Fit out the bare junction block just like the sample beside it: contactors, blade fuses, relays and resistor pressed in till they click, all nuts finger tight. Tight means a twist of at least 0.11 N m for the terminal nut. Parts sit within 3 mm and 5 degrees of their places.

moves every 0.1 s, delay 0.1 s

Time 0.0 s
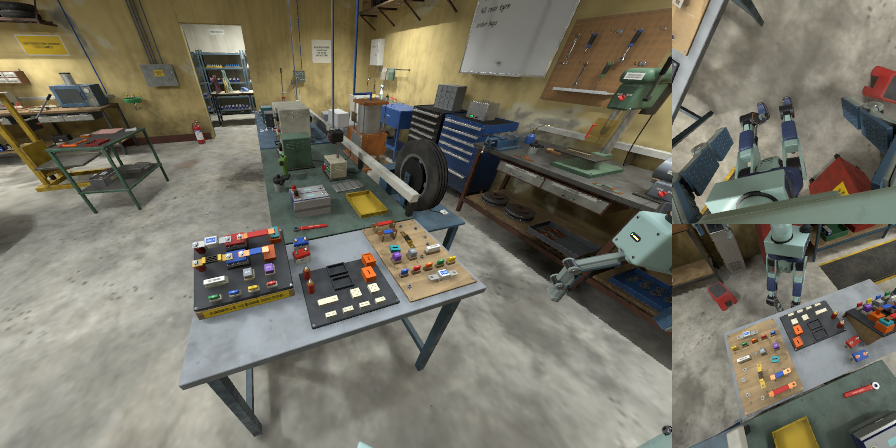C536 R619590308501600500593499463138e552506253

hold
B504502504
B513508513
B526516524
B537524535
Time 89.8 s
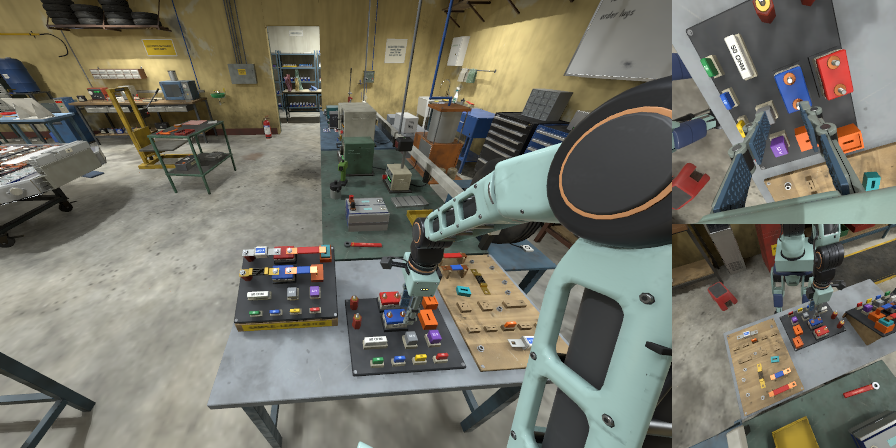C536 R554645345500600500503500600044e552515281

R550501526501506499500
R550500526501506499500
R549500526500505499500
R549500527500505499500
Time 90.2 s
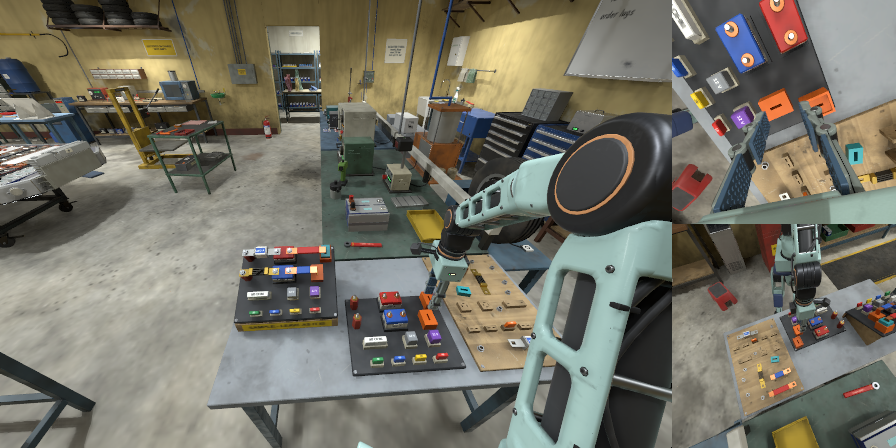C536 R576645357500600500512500599044e561521289

R549501527501505499500
R549502525501505500500
R549506525501505500500
R546513525501505499500
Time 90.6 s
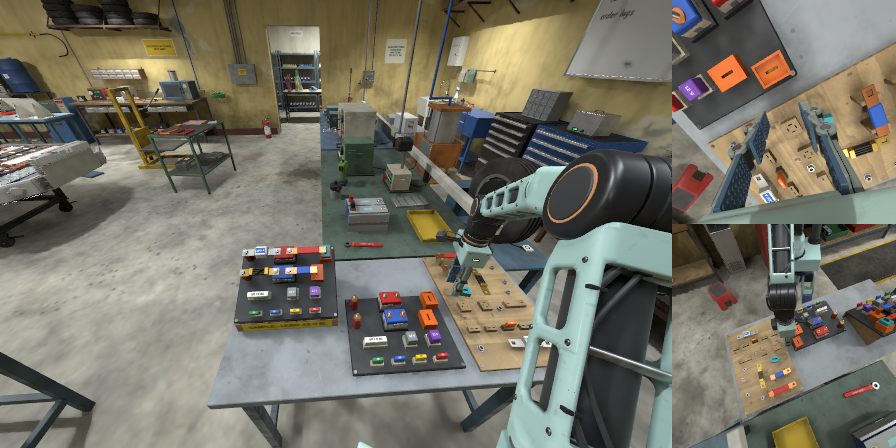C536 R598645368500600500519500598044e571531298

R538523521501505499500
R528531515501504499500
R516529509501503499500
R505520504501502499500
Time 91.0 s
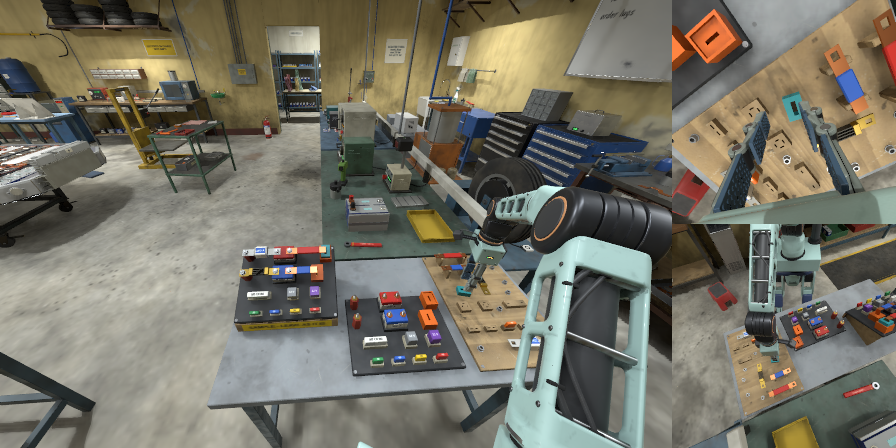C536 R615655377500600500526500596044e580546306

R500510501
hold
R500500500
hold
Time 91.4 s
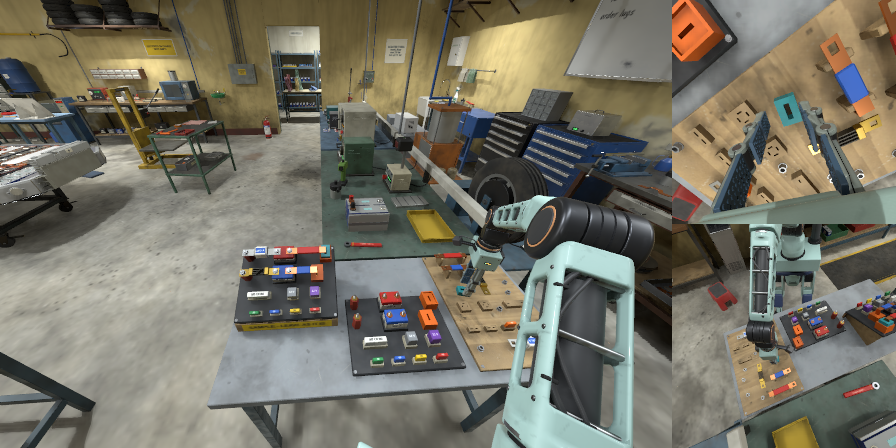C536 R616660378500600500528499596044e582549308

hold
R501501501500498500500
R502501503500495500500
R503503503500494500500
R502504503500495500500
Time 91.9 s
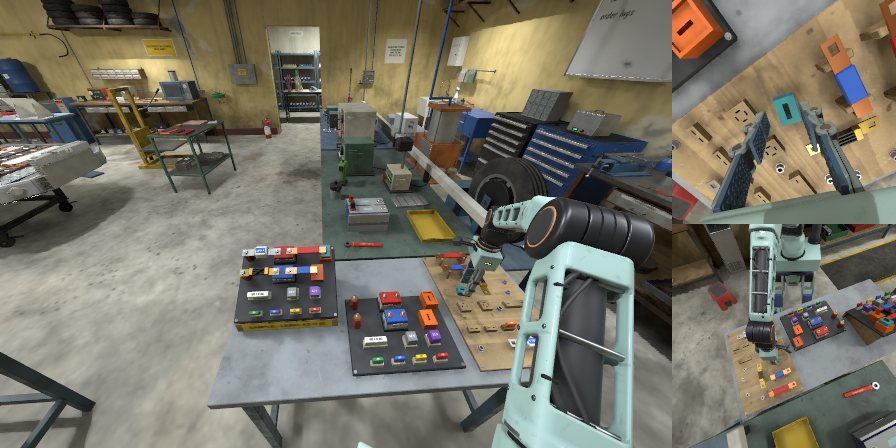C536 R617660379501600501523499597044e582550308

R500507501
R500510500
R500510500
R500509500
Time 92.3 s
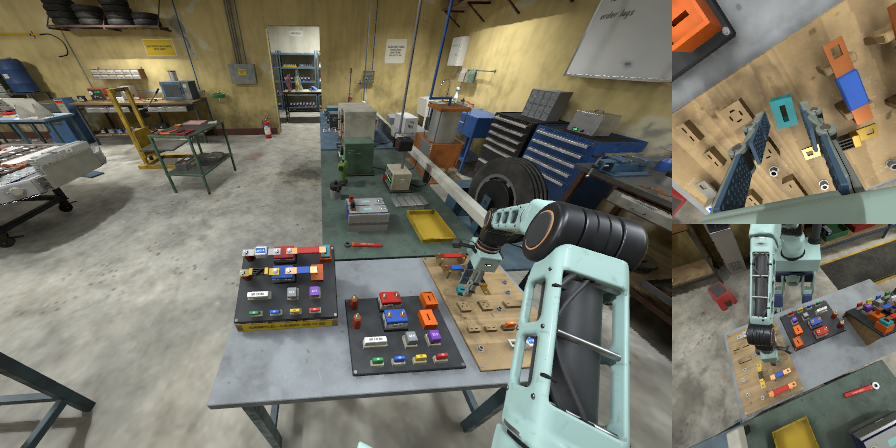C536 R617663379500600500520499598044e583552309

R500506500
R500503500
hold
R500500500500500500460
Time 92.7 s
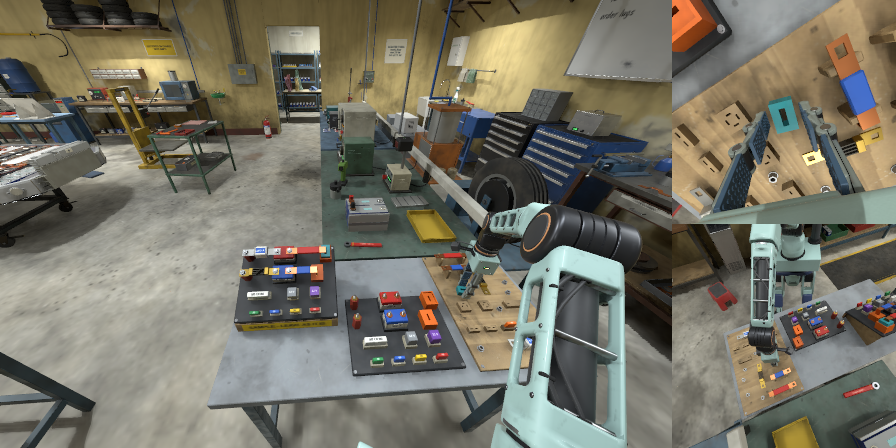C536 R617666379500600501520499598044e583554310

R500500500500500500460
R500500500500500500460
R500500500500500500466
hold
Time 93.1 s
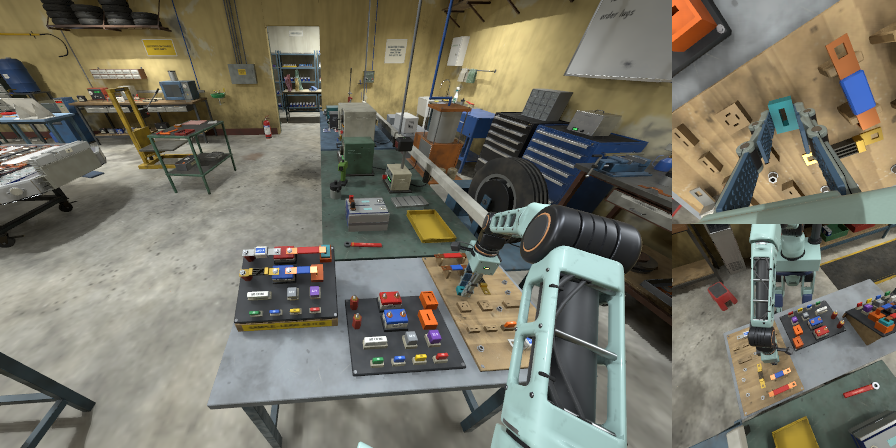C536 R617666379500600501520499598029e583554310

hold
hold
hold
R500490500
